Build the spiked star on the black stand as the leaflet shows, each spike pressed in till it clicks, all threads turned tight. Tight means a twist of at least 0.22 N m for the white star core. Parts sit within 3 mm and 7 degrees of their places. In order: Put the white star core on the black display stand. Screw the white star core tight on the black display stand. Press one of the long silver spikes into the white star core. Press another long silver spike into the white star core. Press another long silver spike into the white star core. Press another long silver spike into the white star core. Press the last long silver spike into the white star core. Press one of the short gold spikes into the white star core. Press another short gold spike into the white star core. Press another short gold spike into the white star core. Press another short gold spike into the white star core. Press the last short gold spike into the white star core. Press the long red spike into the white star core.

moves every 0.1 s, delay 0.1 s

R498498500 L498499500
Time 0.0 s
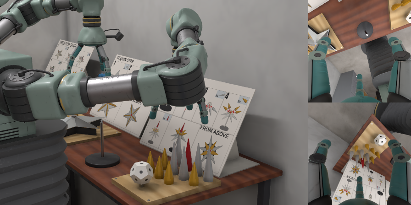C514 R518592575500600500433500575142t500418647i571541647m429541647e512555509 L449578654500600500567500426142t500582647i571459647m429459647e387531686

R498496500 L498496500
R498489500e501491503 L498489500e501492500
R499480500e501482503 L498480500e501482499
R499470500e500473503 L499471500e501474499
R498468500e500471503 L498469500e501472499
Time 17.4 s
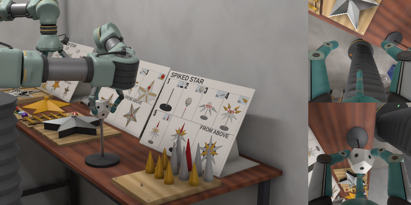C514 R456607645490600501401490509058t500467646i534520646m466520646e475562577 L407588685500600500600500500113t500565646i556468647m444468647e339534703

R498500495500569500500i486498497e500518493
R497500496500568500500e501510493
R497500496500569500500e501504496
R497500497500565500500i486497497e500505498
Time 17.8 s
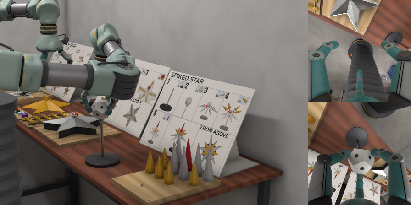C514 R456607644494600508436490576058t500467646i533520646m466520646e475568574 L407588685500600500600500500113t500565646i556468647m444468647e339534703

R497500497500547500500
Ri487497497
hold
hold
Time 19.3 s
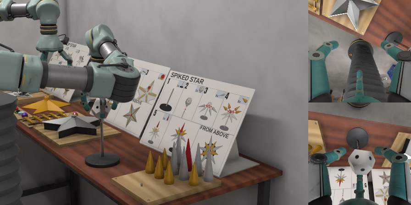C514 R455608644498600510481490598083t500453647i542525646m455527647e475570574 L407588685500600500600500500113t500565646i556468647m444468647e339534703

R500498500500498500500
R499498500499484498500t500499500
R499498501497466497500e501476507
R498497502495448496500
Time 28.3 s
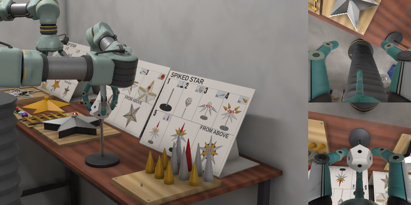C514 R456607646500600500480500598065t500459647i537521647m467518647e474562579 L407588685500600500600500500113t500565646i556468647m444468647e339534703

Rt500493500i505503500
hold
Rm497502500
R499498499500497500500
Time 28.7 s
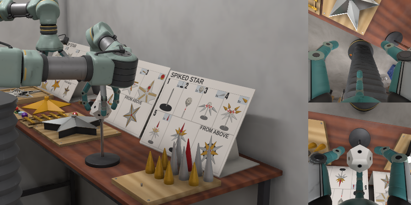C514 R456607646500600500480500598081t500451647i542524647m459523647e474562579 L407588685500600500600500500113t500565646i556468647m444468647e339534703

R499498499500483500500
R499498498500466500500
R499499498501447500500
R498499497501435500500e502487498
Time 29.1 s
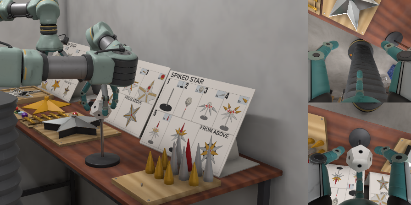C514 R456607646500600500465500594082t500451647i542524647m458524647e474560579 L407588685500600500600500500113t500565646i556468647m444468647e339534703

R498499498500428500500
R498498498500426500500
R499498499500425500500
R499498499500425500500
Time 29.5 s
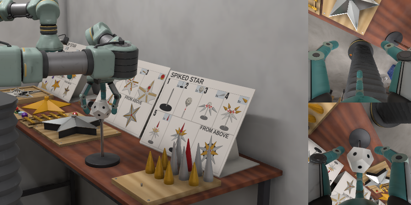C514 R455607645500600500409500542082t500451647i542524647m458524647e475555578 L407588685500600500600500500113t500565646i556468647m444468647e339534703

R499499499500425500500
R499499498500425500500
R500498499500425500500
R500498499500425500500e499488500
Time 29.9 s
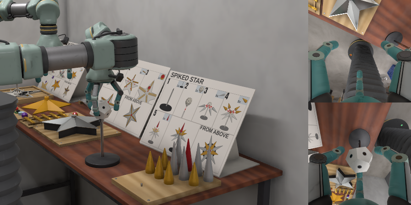C514 R455607645500600500409500459082t500451647i542524647m458524647e475549578 L407588685500600500600500500113t500565646i556468647m444468647e339534703

R500498499500425500500
R499499499500425500500
R499499499500425500500
R499499499500425500500
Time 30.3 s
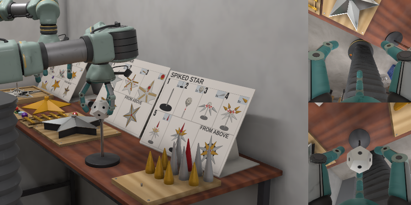C514 R456607645500600500472500404082t500451647i542524647m458524647e475544578 L407588685500600500600500499113t500565646i556468647m444468647e339534703

R499498499500425500500
R499499498500425501500
R499498498500425501500
R500499499500425500500
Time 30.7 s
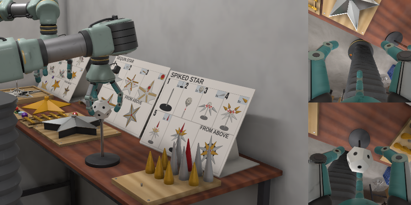C514 R455607645500600500555500416082t500451647i542524647m458524647e474540578 L407588685500600500600500500113t500565646i556468647m444468647e339534703

R500498499501425500500
R499499499500425500500
R499498500500425500500
R499499500500425500500
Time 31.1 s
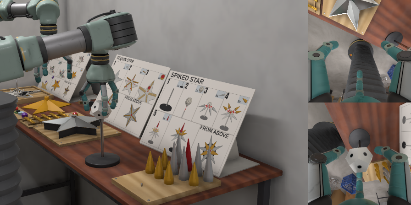C514 R456607645500600500599500487082t500451647i542524647m458524647e473536578 L407588685500600500600500500113t500565646i556468647m444468647e339534703

R499499500500427500500e498498503
R499499500500433500500
R499499500500453500500
R499499499500475500500
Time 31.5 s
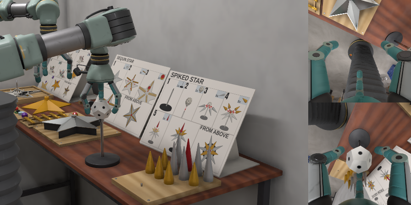C514 R455607646500600500576500565082t500451647i542524647m458524647e472534578 L407588685500600500600500500113t500565646i556468647m444468647e339534703

R499498499500491500500
hold
hold
hold
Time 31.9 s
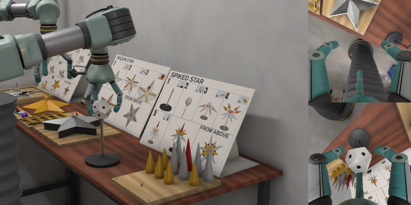C514 R455607646500600500559500581082t500451647i542524647m458524647e472533579 L407588685500600500600500500113t500565646i556468647m444468647e339534703

Rt500505500i496498500m504498500
hold
Rt500505500i496498500m504498500
Rt500505500i496498500m505497500
Rt500505500i496498500
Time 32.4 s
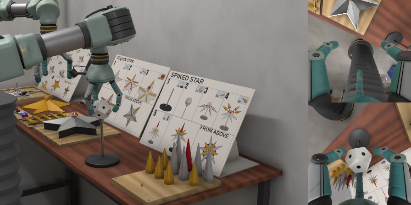C514 R455607646500600500559500580074t500455647i539522647m461522647e472533579 L407588685500600500600500500113t500565646i556468647m444468647e339534703

Rt500506500i496498500m505497500
Rt500506500i496498500m505497500
Rt500501500i496497500m501500500
Rt500500499i496497500
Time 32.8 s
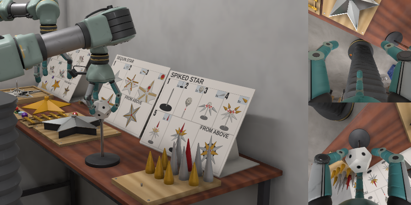C514 R455607646500600500559500580064t500460647i535520647m465520647e472533579 L407588685500600500600500500113t500565646i556468647m444468647e339534703

Ri496497500
Rt500504499i498499500m503498499
Rt500508499i495497499m508495498
Rt500511498i490495497m512493497
Rt500511498i489494497m513492497
hold
Ri490494497
R499499499500512500500
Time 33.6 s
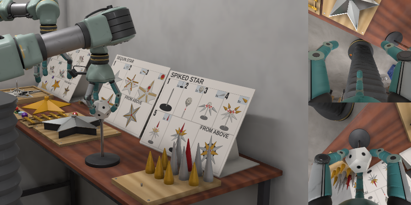C514 R455607646500600500560500580059t500462647i531518647m467520647e472533579 L407588685500600500600500500113t500565646i556468647m444468647e339534703

R500499500500532500500
R500499500501552500500
R501499499501563500500
R501499499501567500500
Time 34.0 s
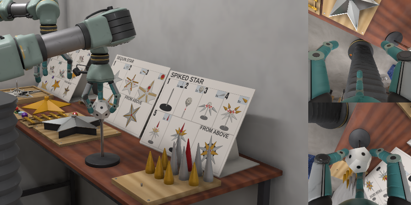C514 R455607646500600499585500553059t500462647i531517647m467520647e472534579 L407588685500600500600500500113t500565646i556468647m444468647e339534703

R501499499501568500500
R501499498500568500500i489495497m511491497
R501499498500568500500
R501499498500568500500
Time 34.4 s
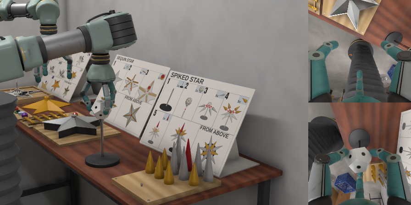C514 R456607646500600500598500479059t500462647i531517647m467520647e473536578 L407588685500600500600500500113t500565646i556468647m444468647e339534703

R500499497501568499500
R500499497500568499500
R499499497500567499500
R499499497500568500500
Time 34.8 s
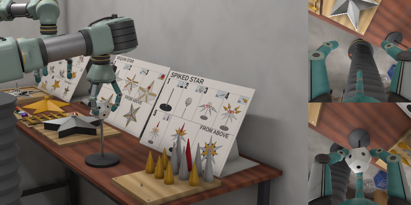C514 R456607645500600500555500416059t500461647i531518647m467520647e474539577 L407588685500600500600500500113t500565646i556468647m444468647e339534703

R499499497500568499500e502515500
R499499497500568499500
R498499497500568499500
R498499498500568500500
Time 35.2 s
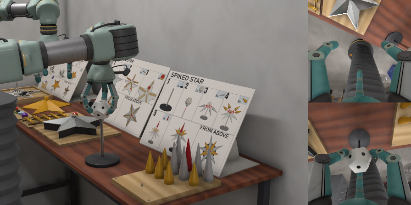C514 R456607645500600500480500402059t500461647i531518647m466520647e475543577 L407588685500600500600500500113t500565646i556468647m444468647e339534703

R498499498500568500500
R498499498499568500500
R497499498499567500500
R497499499499567500500
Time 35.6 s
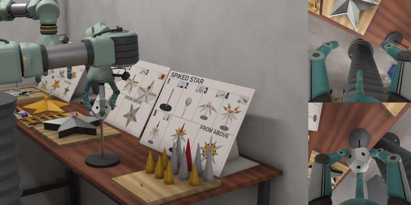C514 R456607645500600500417500444059t500461647i531518647m466520647e475548576 L407588685500600500600500500113t500565646i556468647m444468647e339534703

R497499499500568500500
R498499499500568500500
R498499500500568500500
R498500500499568501500e497520506
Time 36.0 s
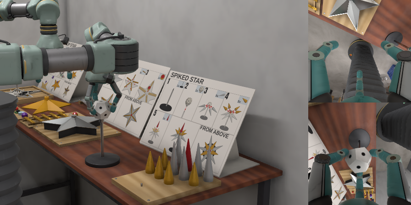C514 R455607645500600501402500518059t500461647i531518647m466520647e475552577 L407588685500600500600500500113t500565646i556468647m444468647e339534703

R498500500499568501500
R498500500500568501500
R499499500500568500500
R499499500500556500500
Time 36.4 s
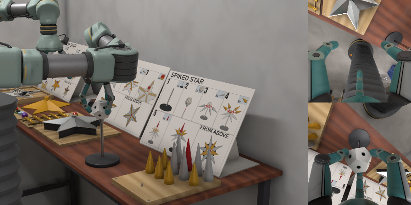C514 R455607645500600500443500582059t500461647i531518647m466520647e475558578 L407588685500600500600500500113t500565646i556468647m444468647e339534703

R499499500500535500500
hold
hold
R499499499500501501500m511491497
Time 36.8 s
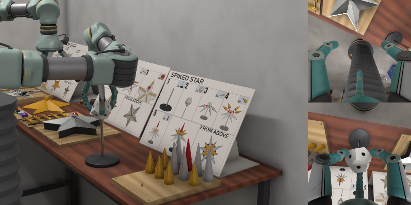C514 R455607645501600500480500598059t500461647i531518647m466520647e474561579 L407588685500600500600500500113t500565646i556468647m444468647e339534703

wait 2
Rt500508499i493496498m508493498
Rt500503499i498499499m503498499
Rt500499500i501500500m500501500
Rt500498500i502501500m499501500
Rt500497500i503502500m498501500
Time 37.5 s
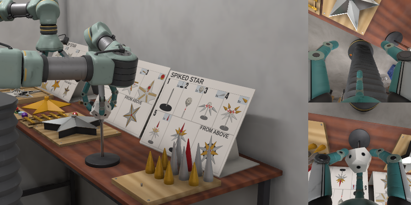C514 R455607645500600500480500598062t500460647i532518647m465520647e474561579 L407588685500600500600500500113t500565646i556468647m444468647e339534703

Rt500496500i504502500m497502500
Rt500491500i510506500m491505500
Rt500493500m492504500
Rm496502500
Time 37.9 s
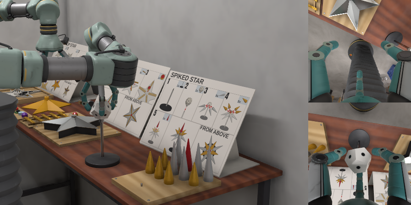C514 R455607645500600500480500598077t500453647i538522647m459524647e474562579 L407588685500600500600500500113t500565646i556468647m444468647e339534703

hold
R500499499500497500500m501500500
R500499499500483500500
R500499499500466500500
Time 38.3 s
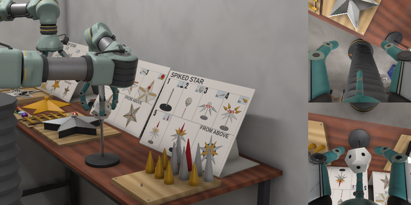C514 R455607646500600500479500598083t500451647i542525647m457525647e474562579 L407588685500600500600500500113t500565646i556468647m444468647e339534703

R501499498500447500500
R501499498501435500500
R501499498501428500500
R500498498500426500500
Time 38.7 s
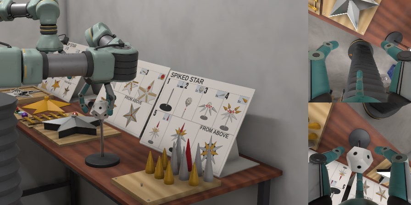C514 R455608645500600500428500569083t500451647i542525647m457525647e475558578 L407588685500600500600500500113t500565646i556468647m444468647e339534703

R500498499500425500500
R500498499500425500500e499485502
R499499499500425500500
R499499499500425500500
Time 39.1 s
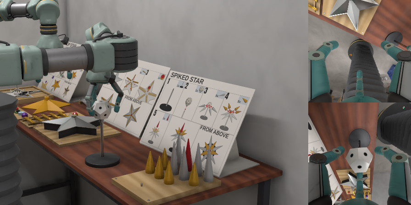C514 R455607645500600500400500490083t500451647i542525647m457525647e475551578 L407588685500600500600500500113t500565646i556468647m444468647e339534703

R499499499500425500500
R499498499501425500500
R499498499501425500500
R499498498500425500500
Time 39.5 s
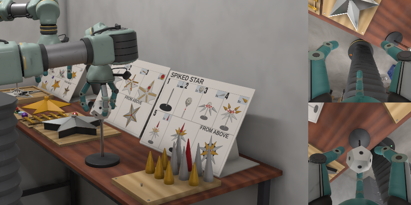C514 R455607645500600500443500418083t500451647i542525647m457525647e475546578 L407588685500600500600500500113t500565646i556468647m444468647e339534703

R500499498500425500500
R500499499500425500500
R500499499500425500500
R499498499500425500500
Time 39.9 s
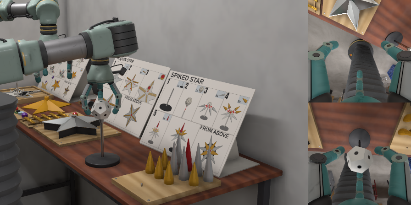C514 R455608645500600500525500403083t500451647i542525647m457525647e474542577 L407588685500600500600500500113t500565646i556468647m444468647e339534703

R499499499500425500500
R499499499500425500500
R499499499500424500500
R500498499500424500500e498495503
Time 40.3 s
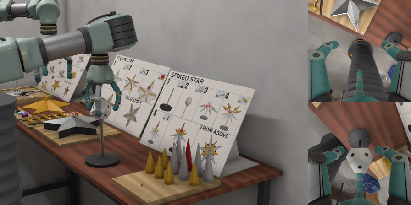C514 R455608645500600500590500456083t500451647i542525647m457525647e473537578 L407588685500600500600500500113t500565646i556468647m444468647e339534703

R499498498500425500500
R499499497500425500500
R498499497500427500500
R498499496500433500500
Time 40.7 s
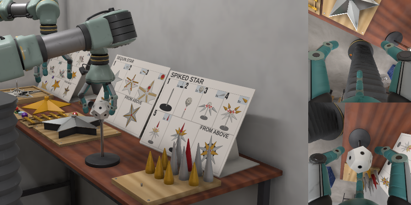C514 R455608645500600500592500540083t500451647i542525647m457525647e473535578 L407588685500600500600500500113t500565646i556468647m444468647e339534703

R498498498500453500500
R499499498
hold
R500499499500498500500
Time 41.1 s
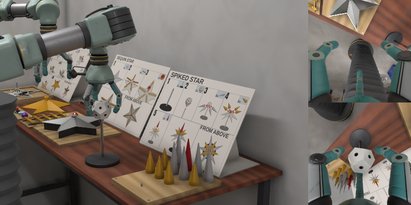C514 R455608645500600500561500580083t500451647i542525647m457525647e472533578 L407588685500600500600500500113t500565646i556468647m444468647e339534703

hold
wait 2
Rt500505500i496497500m504497500
hold
Rt500505500i496497500m504497500
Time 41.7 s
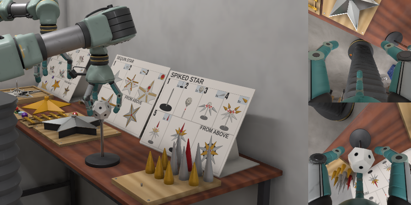C514 R455608645500600500560500580081t500452647i542524647m458524647e472533578 L407588685500600500600500500113t500565646i556468647m444468647e339534703

Rt500505500i496498500m504498500
Rt500505500i495498500m505498500
Rt500505500i495498500m505498500
Rt500506500i496497500m504497500
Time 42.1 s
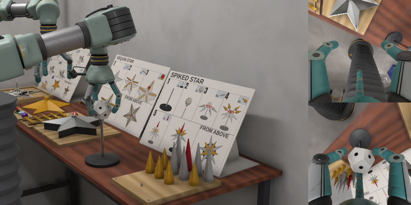C514 R455608645500600500560500580068t500459647i537521647m463521647e472533578 L407588685500600500600500500113t500565646i556468647m444468647e339534703

Rt500506500i500500499m500499500
Rt500506500i501500500
Rt500502499i497499499m503499499
Rt500504498i492495498m508496498
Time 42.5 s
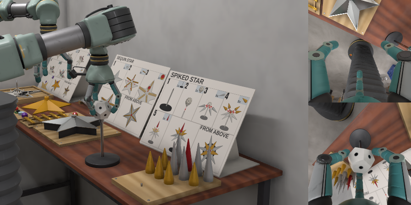C514 R455608645500600500560500580063t500465647i536521647m464521647e472533578 L407588685500600500600500500113t500565646i556468647m444468647e339534703

Rt500507497i487493497m512493497
R499498499t500509498i486493497m513493497
R499497499
R499497500500512500500
R499497500500533501500
R498497501500552501500
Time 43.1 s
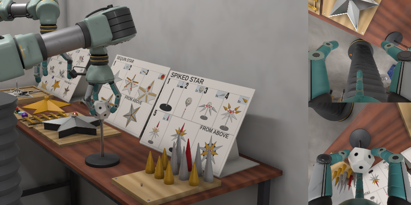C514 R455608645500600500565500576060t500466647i535520646m466519646e472533578 L407588685500600500600500500113t500565646i556468647m444468647e339534703

R498498501500563500500
R498498501500566500500
R499498501500567500500
R499498500500567500500
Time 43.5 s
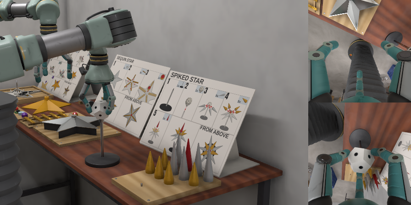C514 R455608645500600500598500517059t500465647i534519646m466519646e473535578 L407588685500600500600500500113t500565646i556468647m444468647e339534703

R500498500500568501500
R500498500500568500500
R501498500500568501500e502514501
R501498500500567500500
